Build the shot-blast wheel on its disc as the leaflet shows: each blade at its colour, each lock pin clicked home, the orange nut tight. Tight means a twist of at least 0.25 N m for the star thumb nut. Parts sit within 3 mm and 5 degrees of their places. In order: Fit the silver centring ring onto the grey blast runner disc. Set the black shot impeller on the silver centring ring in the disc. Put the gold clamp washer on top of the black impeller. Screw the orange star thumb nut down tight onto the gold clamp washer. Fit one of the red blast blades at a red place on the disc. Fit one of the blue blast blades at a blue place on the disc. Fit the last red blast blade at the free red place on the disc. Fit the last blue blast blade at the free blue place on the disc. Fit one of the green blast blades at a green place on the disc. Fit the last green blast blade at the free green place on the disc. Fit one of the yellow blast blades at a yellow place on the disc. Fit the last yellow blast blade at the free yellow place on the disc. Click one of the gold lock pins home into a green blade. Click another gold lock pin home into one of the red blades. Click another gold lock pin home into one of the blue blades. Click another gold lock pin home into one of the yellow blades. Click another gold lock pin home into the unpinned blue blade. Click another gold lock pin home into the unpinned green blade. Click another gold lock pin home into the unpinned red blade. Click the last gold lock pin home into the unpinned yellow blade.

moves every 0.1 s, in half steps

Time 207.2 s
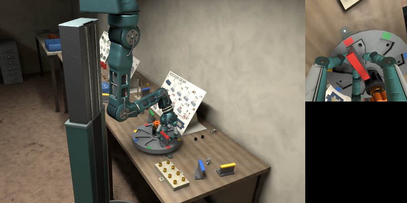C525 R523693559491600499416493553037t500473652i523513652m476514652e465636525

R503482503502500499500i499500500
R506464504
R505440502
R505426496500502500500
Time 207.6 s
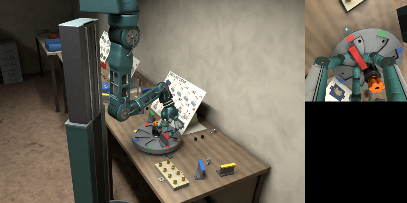C525 R524683559491600500416493553036t500473652i523513653m477513653e466636525

R524438472501524504500
R545460445505548507500
R559486429507558508500
R562508421508562510500
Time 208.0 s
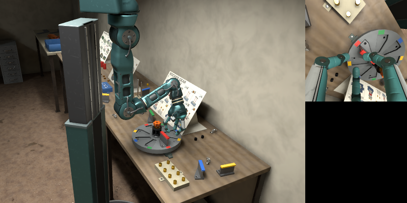C525 R534676547488599508440486578036t500473652i523513653m477513653e472637531

R563522417508564510500
R562524415507564508500
R559524414507566508500
R559524412507566508500
